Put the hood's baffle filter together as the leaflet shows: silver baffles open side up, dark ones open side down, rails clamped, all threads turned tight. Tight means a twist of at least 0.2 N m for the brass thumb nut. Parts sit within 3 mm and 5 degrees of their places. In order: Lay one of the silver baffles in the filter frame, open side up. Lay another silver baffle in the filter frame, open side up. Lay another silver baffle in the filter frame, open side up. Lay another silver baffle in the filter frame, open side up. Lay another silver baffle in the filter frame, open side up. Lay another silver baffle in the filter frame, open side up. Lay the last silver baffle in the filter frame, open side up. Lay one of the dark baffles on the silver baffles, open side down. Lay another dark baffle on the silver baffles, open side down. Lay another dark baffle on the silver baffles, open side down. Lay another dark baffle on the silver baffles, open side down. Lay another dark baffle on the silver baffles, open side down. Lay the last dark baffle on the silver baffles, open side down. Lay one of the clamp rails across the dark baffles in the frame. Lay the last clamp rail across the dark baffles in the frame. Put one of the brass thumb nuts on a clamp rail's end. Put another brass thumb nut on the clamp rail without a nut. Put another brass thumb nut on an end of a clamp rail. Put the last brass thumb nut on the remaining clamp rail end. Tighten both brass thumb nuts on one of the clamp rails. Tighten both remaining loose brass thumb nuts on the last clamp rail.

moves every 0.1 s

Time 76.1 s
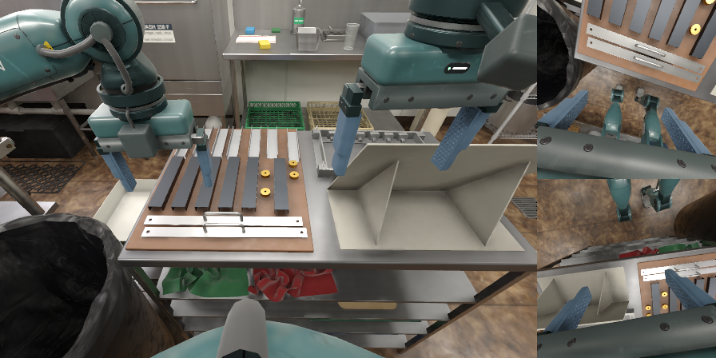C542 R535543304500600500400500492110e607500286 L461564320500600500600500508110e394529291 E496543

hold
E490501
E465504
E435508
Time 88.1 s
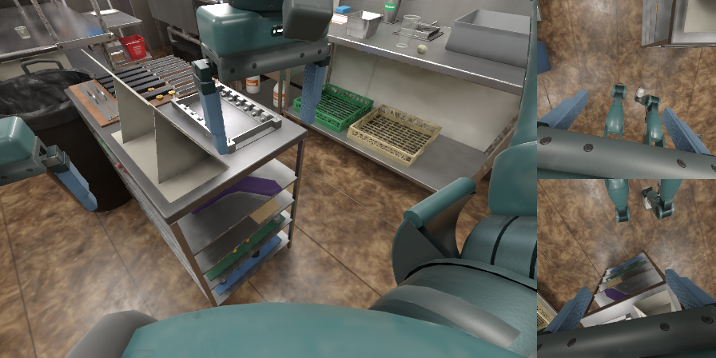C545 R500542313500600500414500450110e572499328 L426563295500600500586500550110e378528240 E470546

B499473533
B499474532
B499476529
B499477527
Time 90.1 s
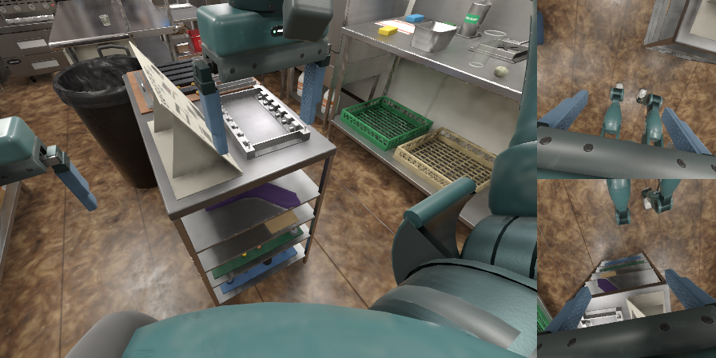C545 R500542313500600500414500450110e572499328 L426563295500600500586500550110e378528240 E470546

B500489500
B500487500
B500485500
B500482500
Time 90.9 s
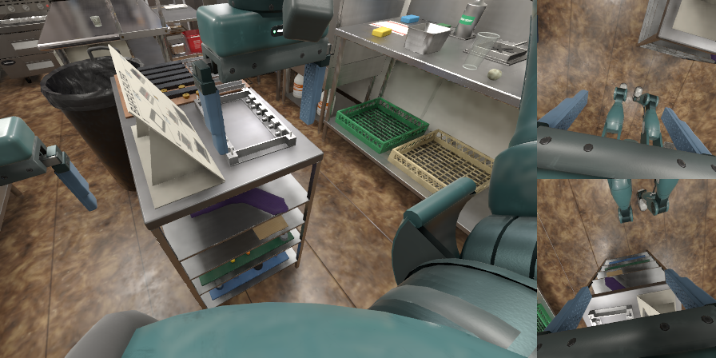C545 R500542313500600500414500450110e572499328 L426563295500600500586500550110e378528240 E470546

B500472500
B500470500
B500469500
B500467500
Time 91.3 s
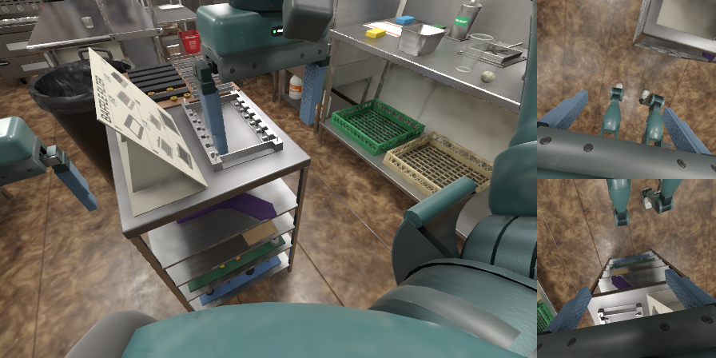C545 R500542313500600500414500450110e572499328 L426563295500600500586500550110e378528240 E470546

B500466500
B500465500
B500464500
B500462500
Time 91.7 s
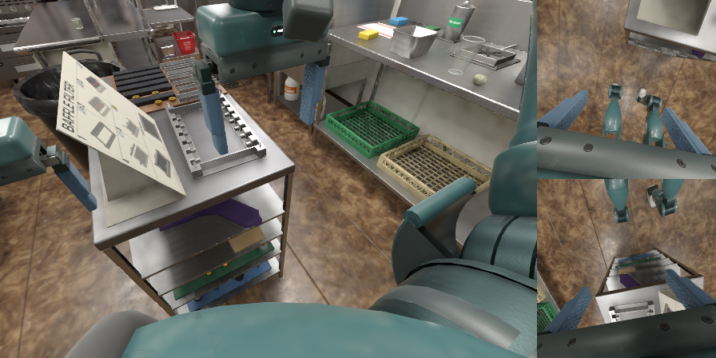C545 R500542313500600500414500450110e572499328 L426563295500600500586500550110e378528240 E470546

B500461500
B500461500
B500461500
B500460500
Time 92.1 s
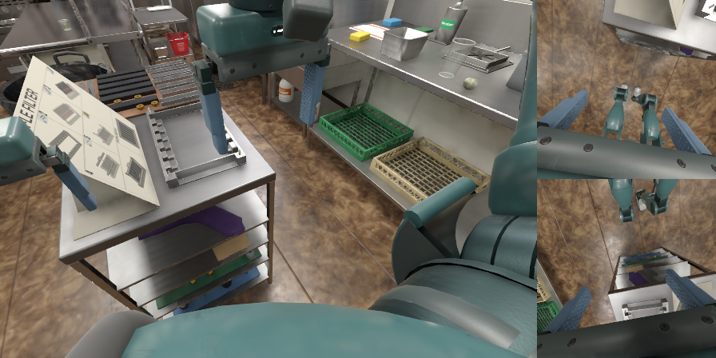C545 R500542313500600500414500450110e572499328 L426563295500600500586500550110e378528240 E470546

B500460500
B500460501
B500460501
B500461500
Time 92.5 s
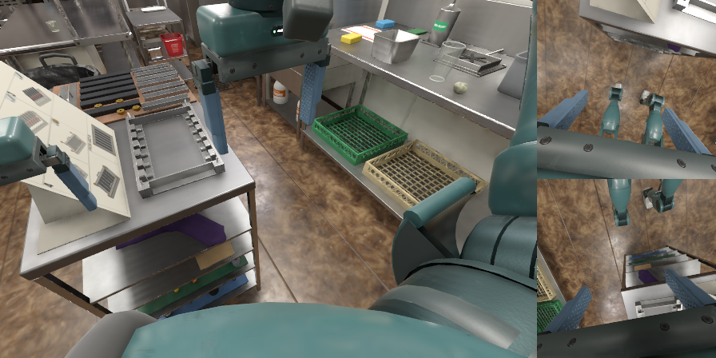C545 R500542313500600500414500450110e572499328 L426563295500600500586500550110e378528240 E470546

B500461500
B500461500
B500462500
B500463500
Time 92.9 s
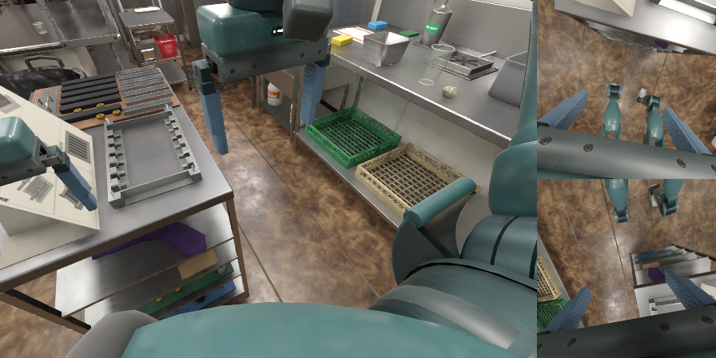C545 R500542313500600500414500450110e572499327 L426563295500600500586500550110e378528240 E470546

B500464500
B500466500
B500467500
B500468500
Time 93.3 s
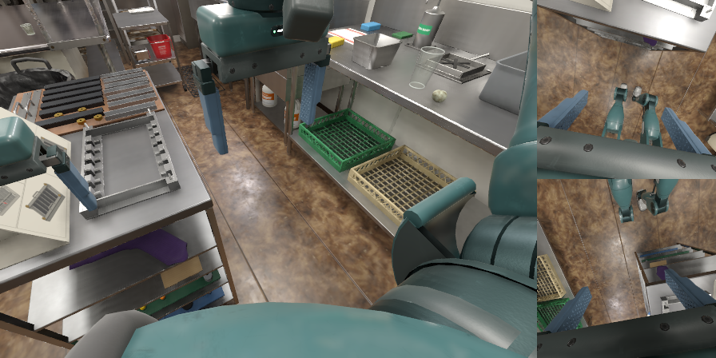C545 R500542313500600500414500450110e572499327 L426563295500600500586500550110e378528240 E470546

B500469500
B500471500
B500473500
B500475500
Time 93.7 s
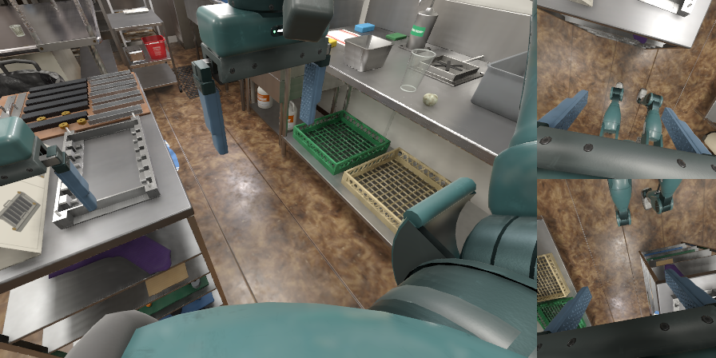C545 R500542313500600500414500450110e572499327 L426563295500600500586500550110e378528240 E470546

B500477500
B500479500
B500481500
B500483501
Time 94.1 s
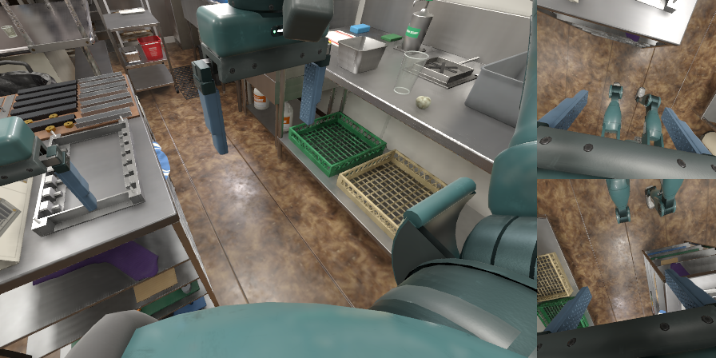C545 R500542313500600500414500450110e572499327 L426563295500600500586500550110e378528240 E470546

B500486501
B500489500
B500491499
B500493500
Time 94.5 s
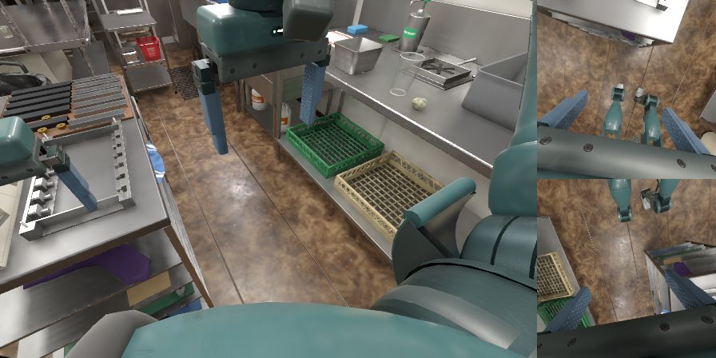C545 R500542313500600500414500450110e572499328 L426563295500600500586500550110e378528240 E470546

B500495500
hold
B500498502
B501496506
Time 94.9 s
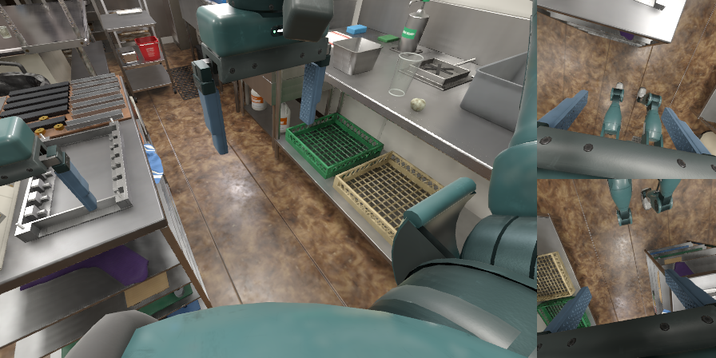C545 R500542313500600500414500450110e572499328 L426563295500600500586500550110e378528240 E470546

B501492511
B502488515
B503484520
B503481524
